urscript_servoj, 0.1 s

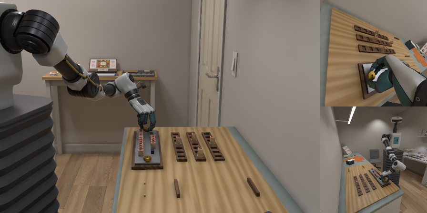R joints 48 -2 33 -36 -95 114, 556 -313 50, 0 -1 -100, -35 -94 1, 23, tips 12 27 124, 25 67 125, 5 64 124, -10 43 56, -22 41 51. Torso joints 448. Base. Camera -844 -807 546, 92 28 -26, 30 -96 1
servoj([0.8375, -0.0417, 0.5674, -0.6288, -1.6642, 1.9860])
rq_move(193)
set_thumb([0.012, 0.027, 0.124])
set_index([0.025, 0.067, 0.125])
set_middle([0.005, 0.064, 0.124])
set_ring([-0.010, 0.043, 0.056])
set_little([-0.022, 0.041, 0.051])
set_torso([0.448])
set_base([0.000, 0.000, 0.0000])

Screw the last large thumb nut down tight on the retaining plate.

servoj([0.8376, -0.0417, 0.5702, -0.6257, -1.6637, 1.9837])
rq_move(147)
set_thumb([0.015, 0.018, 0.124])
set_index([0.024, 0.074, 0.125])
set_middle([0.006, 0.075, 0.124])
set_ring([-0.010, 0.043, 0.060])
set_little([-0.022, 0.039, 0.056])
